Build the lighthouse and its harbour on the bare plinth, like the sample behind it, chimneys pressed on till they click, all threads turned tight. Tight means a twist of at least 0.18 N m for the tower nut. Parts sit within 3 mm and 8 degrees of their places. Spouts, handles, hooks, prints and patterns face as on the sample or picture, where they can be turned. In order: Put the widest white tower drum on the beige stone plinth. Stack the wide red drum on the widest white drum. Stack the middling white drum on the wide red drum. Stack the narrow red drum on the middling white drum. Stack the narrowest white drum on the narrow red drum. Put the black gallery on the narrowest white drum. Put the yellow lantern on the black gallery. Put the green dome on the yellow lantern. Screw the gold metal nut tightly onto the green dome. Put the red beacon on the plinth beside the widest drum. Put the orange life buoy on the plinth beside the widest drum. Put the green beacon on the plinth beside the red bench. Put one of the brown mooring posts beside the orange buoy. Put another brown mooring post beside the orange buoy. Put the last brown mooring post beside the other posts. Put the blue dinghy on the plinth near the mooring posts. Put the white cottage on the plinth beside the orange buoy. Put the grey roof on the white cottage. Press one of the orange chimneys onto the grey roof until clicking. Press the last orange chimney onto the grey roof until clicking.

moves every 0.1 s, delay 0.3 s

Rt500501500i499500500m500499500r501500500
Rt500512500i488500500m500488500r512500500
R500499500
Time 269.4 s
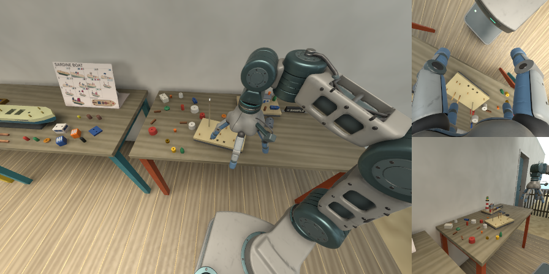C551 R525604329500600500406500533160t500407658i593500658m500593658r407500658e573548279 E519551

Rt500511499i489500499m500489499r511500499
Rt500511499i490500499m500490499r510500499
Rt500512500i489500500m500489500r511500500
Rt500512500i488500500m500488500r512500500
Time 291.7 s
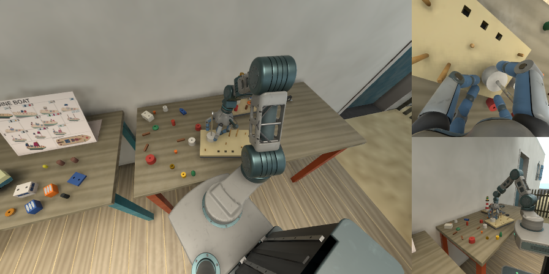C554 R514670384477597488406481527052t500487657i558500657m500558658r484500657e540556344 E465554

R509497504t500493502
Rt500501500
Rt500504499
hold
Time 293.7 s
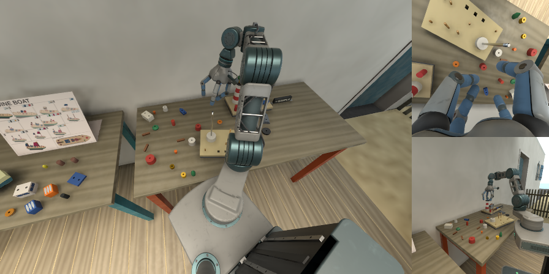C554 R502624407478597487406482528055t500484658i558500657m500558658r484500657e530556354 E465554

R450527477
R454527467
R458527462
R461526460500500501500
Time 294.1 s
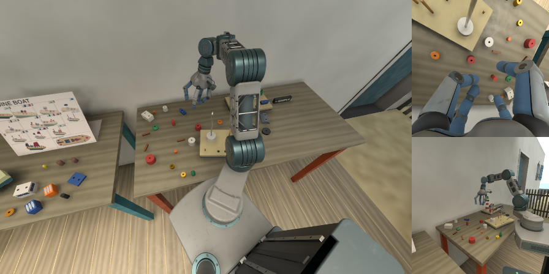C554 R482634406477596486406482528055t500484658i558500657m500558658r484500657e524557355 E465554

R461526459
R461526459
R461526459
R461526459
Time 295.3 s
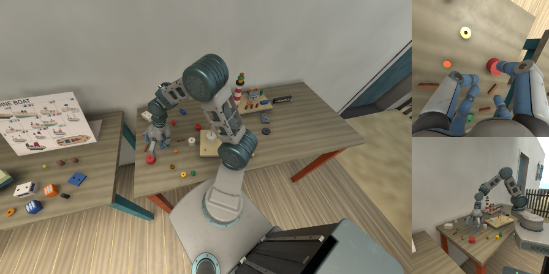C554 R430669355476596486406481528055t500484658i558500657m500558658r484500657e493558341 E465554

R498504497
hold
hold
hold
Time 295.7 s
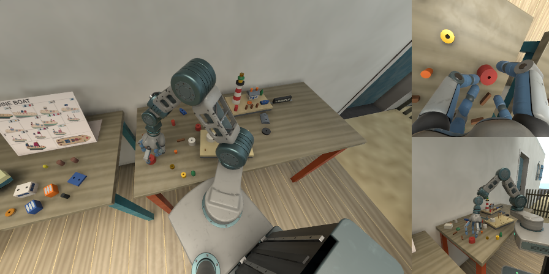C554 R426674350476596486406481528055t500484658i558500657m500558658r484500657e488559340 E465554

R499509501
R499517501
R499519501
R500517501
R500513500
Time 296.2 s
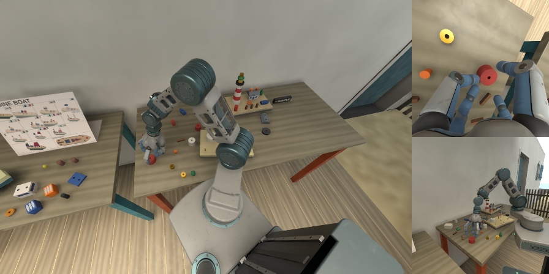C554 R426676350476596486406480528055t500484658i558500657m500558658r484500657e486561342 E465554

R500509500
R500504500
hold
hold
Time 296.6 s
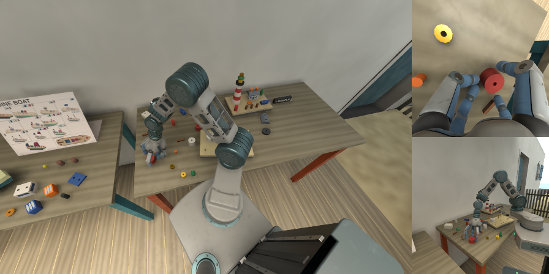C554 R426682351476596486406480528055t500484658i558500657m500558658r484500657e483564343 E465554

Ri490500500m500489500
hold
Rt500500499i490500500m500489500
Ri491500500m500490500
Ri491500500m500491500
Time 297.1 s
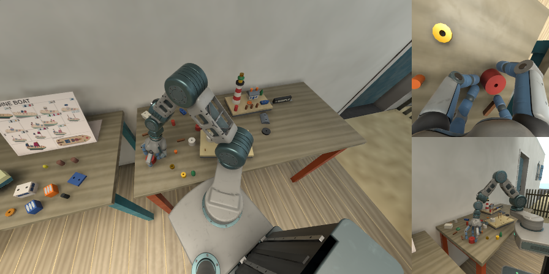C554 R426683351476596486406480528053t500484658i556500658m500556658r484500657e482564343 E465554

Ri491500500m500491499
Rt500500501i491500500m500490499
Ri490500499m500490499
hold
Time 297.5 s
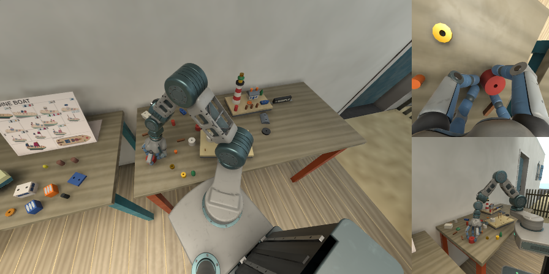C554 R426683351476596486406480528041t500484657i546500658m500544658r484500657e482564343 E465554

hold
hold
R500487500
R500471500
R500455500
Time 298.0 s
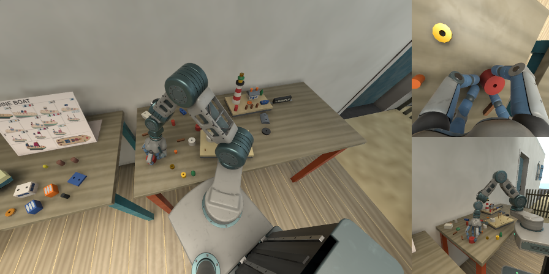C554 R426683351476596486406480528039t500484658i545500659m500543659r484500657e483564343 E465554

R500445500
R504440501
R511439504
R525445510499500500500
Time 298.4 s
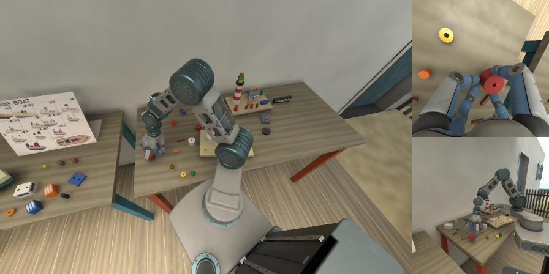C554 R426672351476596487406480528039t500484658i544500659m500543659r484500657e489558340 E465554

R538454515
R548465519
R554473521
R557477522
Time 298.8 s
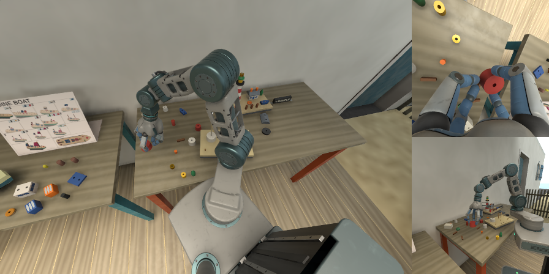C554 R434644354475596486406480528039t500484658i544500659m500543659r484500657e509549333 E465554

R557478522
R557478522
R557478522e526501494
R558478522
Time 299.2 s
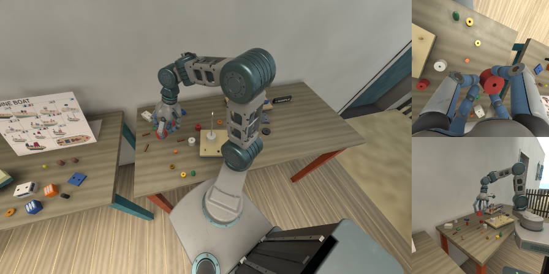C554 R454633361475596486406480528039t500484658i544500659m500543659r484500657e521548328 E465554

R558478522
R556478522
R554480522
R550485520
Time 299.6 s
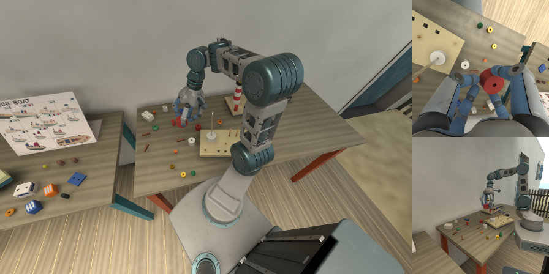C554 R478624370475596486406480528039t500484658i544500659m500543659r484500657e533548325 E465554

R543492517
R531502512
R519510507
R509508503
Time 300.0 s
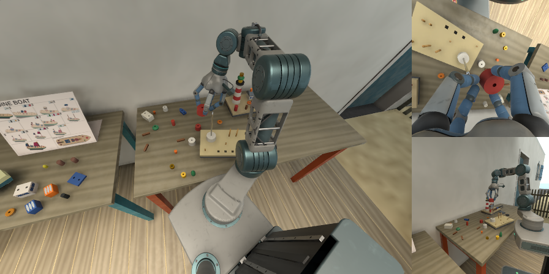C554 R501615379475596486406480528039t500484658i544500659m500543659r484500657e538549330 E465554

R502503500
hold
hold
hold
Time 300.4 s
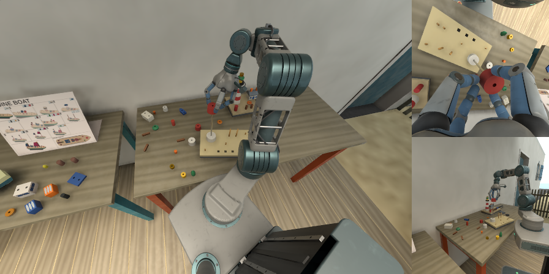C554 R511617383475596486406480528039t500484658i544500659m500543659r484500657e541550333 E465554

R499501500
R499502500501500500500
R499503500
R500504500501500500500
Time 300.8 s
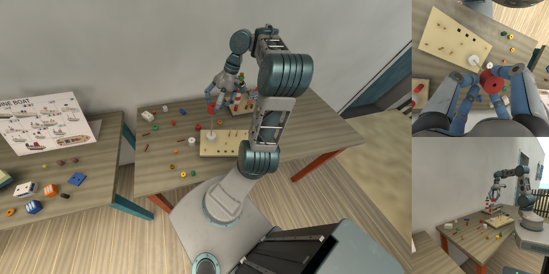C554 R511617383476596486406480528039t500484658i544500659m500543659r484500657e541550332 E465554

R500505500
R500505500
R500504500
hold
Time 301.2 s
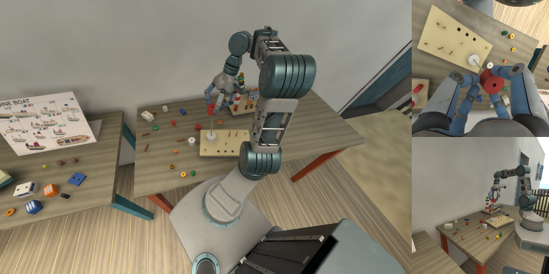C554 R510619383476596487406480527039t500484658i544500659m500543659r484500657e542550330 E465554

hold
hold
R499511500
R499523500
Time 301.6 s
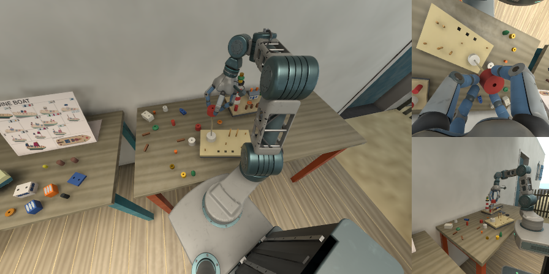C554 R510620383476596487406480527039t500484658i545500659m500542659r484500657e542550329 E465554

R500530500
R500531500
R500531500e504505501
R500531500
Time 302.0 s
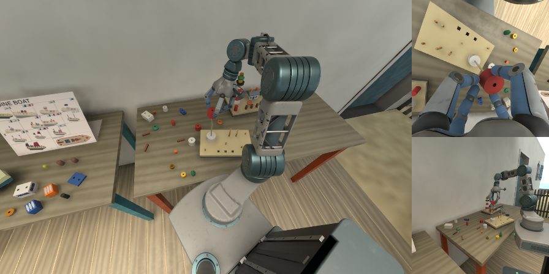C554 R510625383475596487406480527039t500484658i545500659m500542659r484500657e543550328 E465554

R500531500
R500531501
R500531500
R500531500
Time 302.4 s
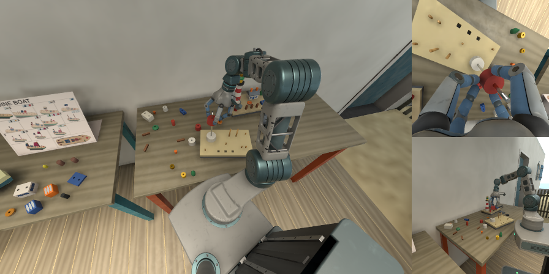C554 R510639383475596487406480527039t500484658i545500659m500542659r484500657e544552329 E465554

R500531500
R500530500
R500527500
R500522500
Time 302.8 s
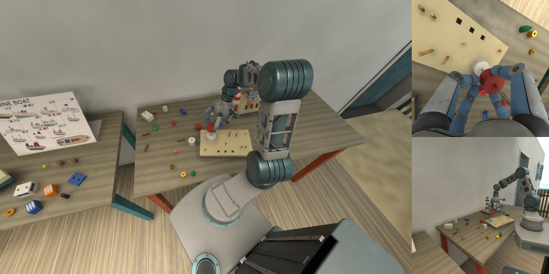C554 R510653383475596487406480527039t500484658i545500659m500542659r484500657e543554333 E465554

R500513500
hold
hold
Ri508500500m500510500
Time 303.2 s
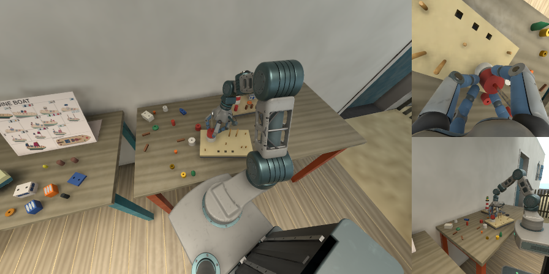C554 R510665383475596487406480528039t500484658i545500659m500542659r484500657e542557339 E465554

Ri511500500m500511500
Ri512500500m500511500
Rm500510500
Ri501500499m500504499
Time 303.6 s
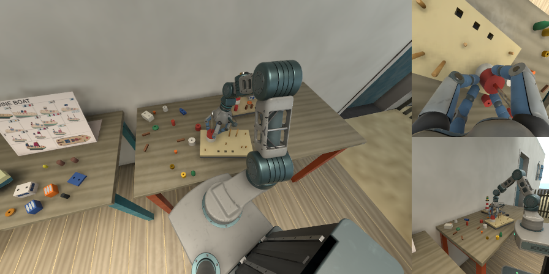C554 R510666383475596487406480528042t500484658i547500659m500546659r484500657e542557339 E465554

Ri498500499m500500499
Ri497500499
hold
hold
R506490504t500484500i478500500m500478500r484500500
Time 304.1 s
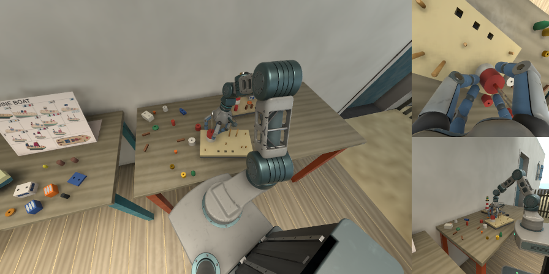C554 R510666383475596487406480528051t500484658i554500658m500554658r484500657e542557339 E465554

R513480509
R521479520500502499500i482500499m500482499
R521484532501505499500
R504493544502511497500
R485500550503516496500
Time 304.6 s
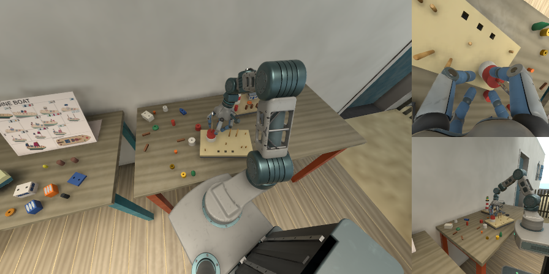C554 R514660386476596488406480528047t500471658i537500658m500537658r471500658e543556338 E465554

R473502553504519495500e479514529
R471503553505520495500
R469504548506523494500
R465506540506526493500
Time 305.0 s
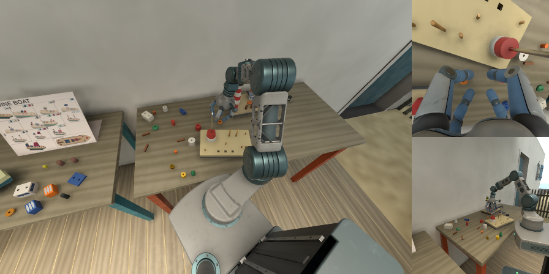C554 R513658408479598496413484547045t500468658i532500657m500533658r468500657e540561349 E465554

R463507518507527493500
R465509494507528492500
R469510469507527492500
R471511452506524493500
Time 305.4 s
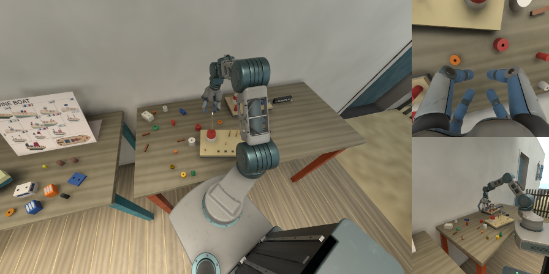C554 R501660424488599507431486571045t500468658i532500657m500533657r468500657e530564357 E465554

R476510444505522494500
R479510443505520495500e482491471
R480510444504518495500e482495474
R482510445503517495500
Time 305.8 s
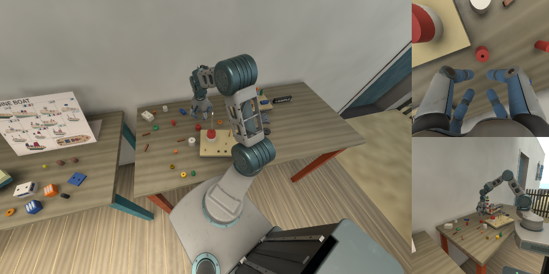C554 R488665410503598518461485591045t500468658i532500657m500533657r468500657e517560349 E465554

R483510453503516496500
R486510461502513497500
R490510471501509498500
R493510481500506498500
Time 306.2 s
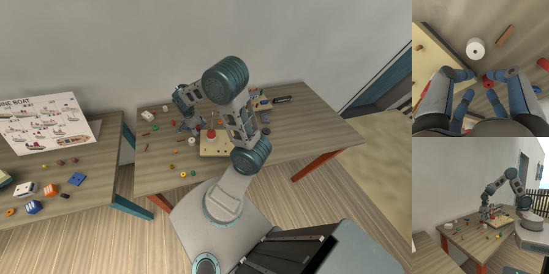C554 R480669386516596522485480597045t500468658i532500657m500533657r468500657e509556338 E465554

R497507490500504499500
hold
hold
hold
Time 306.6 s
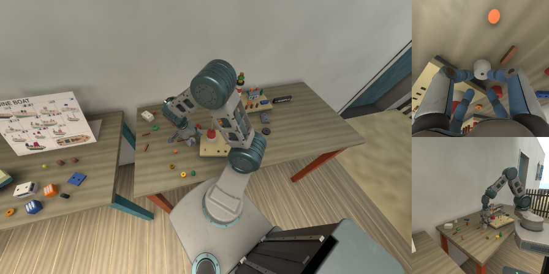C554 R477673375522595522497478598045t500468658i532500657m500532657r468500657e501557334 E465554

Rt500508501i495500501m500507500r493500500
Rt500507502
Rt500508501i495500501m500507500r493500500
Rt500510499i495500501m500508500r492500500
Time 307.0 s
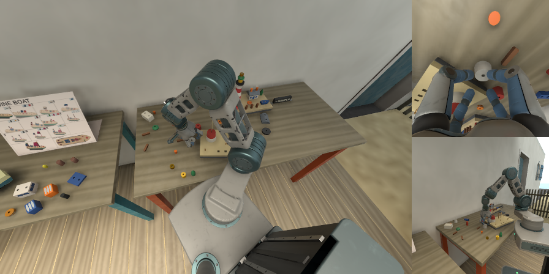C554 R477673375522595522498478598045t500469658i532500657m500533657r468500657e501557334 E465554

Ri495500501m500508500r492500500
Ri495500501m500508500r492500500
Rt500502499i493500499m500506500r494500500
Ri492500498r496500500
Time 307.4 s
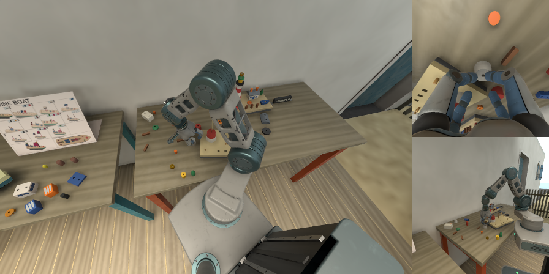C554 R477673375522595522498478598042t500481659i526500659m500542658r458500658e501557334 E465554

hold
hold
R491502495
R483506490
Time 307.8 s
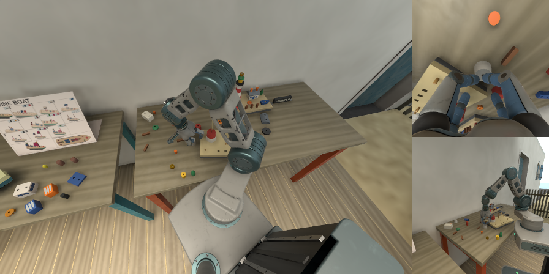C554 R477673375521595522498478598046t500484657i518500658m500549658r452500658e501557334 E465554

R484513490
R489519493
R495520497
R498517499
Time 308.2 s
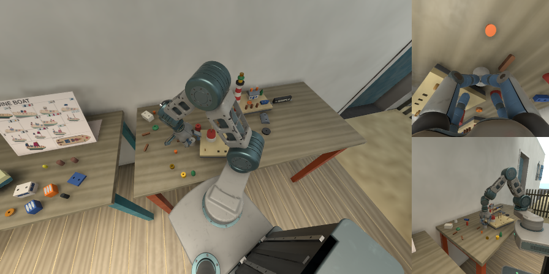C554 R472675372522595522498478598046t500484657i516500657m500549658r451500658e498558334 E465554

R500510500
hold
R500500500
hold
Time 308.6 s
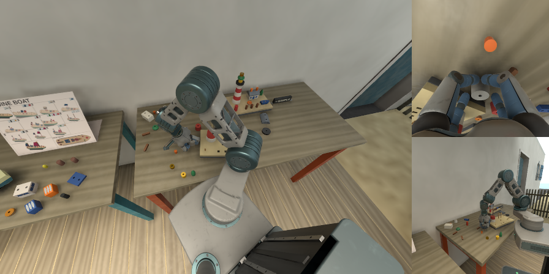C554 R470683371522595521498478598046t500484657i516500657m500549658r451500658e491562336 E465554

Rm500491500r509500500
Rm500492500r508500500
Rm500492500r508500500
Rm500492500r508500500
Rm500492500r508500500
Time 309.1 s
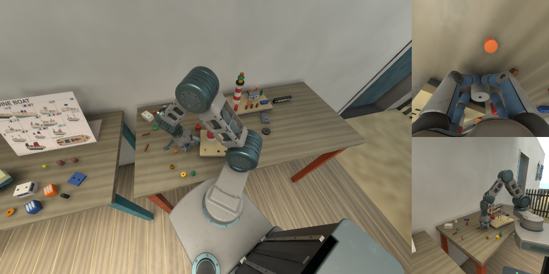C554 R470683371522595522498478598042t500484657i516500657m500545658r455500658e491562336 E465554

Rm500493500
Rm500492500r508500500
Rm500491499r509500499
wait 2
R500487500
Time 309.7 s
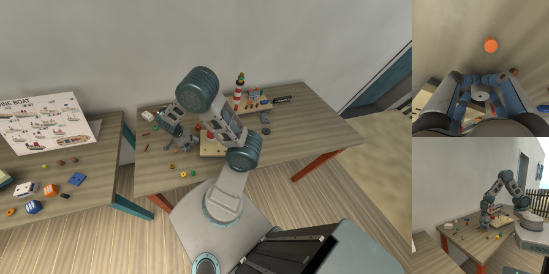C554 R470683371522595522498478598037t500484657i516500657m500540659r460500659e491562336 E465554

R500471500
R501456500
R500445500
R500439500
R500436500
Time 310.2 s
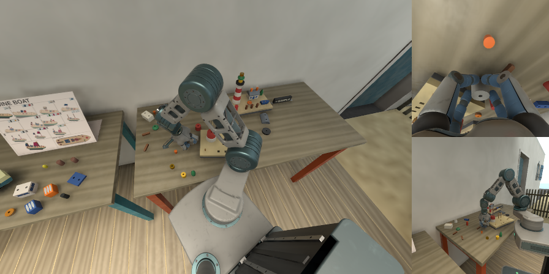C554 R470677371521595522498478598037t500484657i516500657m500540660r461500659e495559334 E465554

R500435500
R501436500
R506437501
R514440502
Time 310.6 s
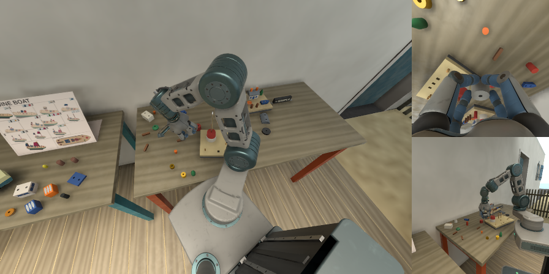C554 R470651371521595522498478598037t500484657i516500657m500540660r461500659e508550328 E465554

R531454502
R545470503
R550484505
R546495505
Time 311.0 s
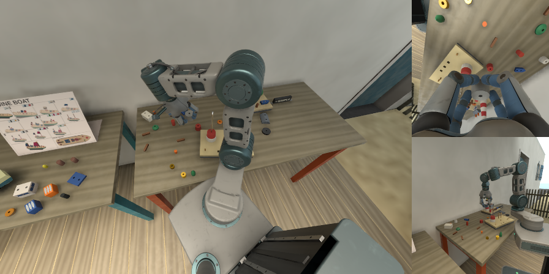C554 R473623372520595522498478598037t500484657i516500657m500540660r461500659e516547324 E465554

R536503504
R525506502
R513504501
hold
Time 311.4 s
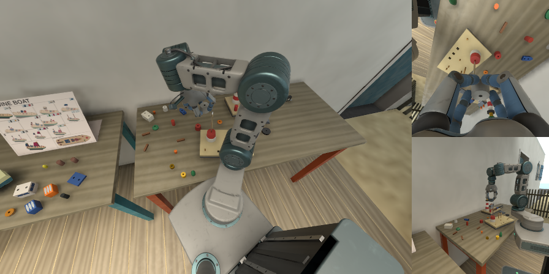C554 R494615373521595522498478598037t500484657i516500657m500540660r461500659e531547319 E465554

hold
hold
hold
R500501500
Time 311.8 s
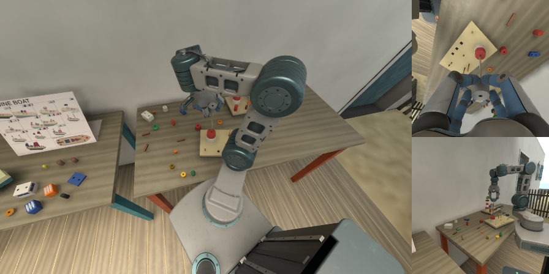C554 R499617374521595522498478598037t500484657i516500657m500540660r461500659e534547318 E465554

R500504500499500500500
R501505500499500501500
R501505500
R500505500
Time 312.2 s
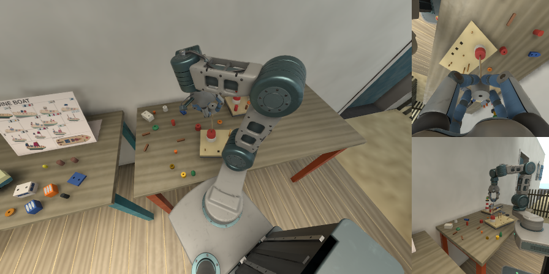C554 R499617374522595522498478598037t500484657i516500657m500540660r461500659e533547318 E465554

R499505500
R500504500
hold
hold
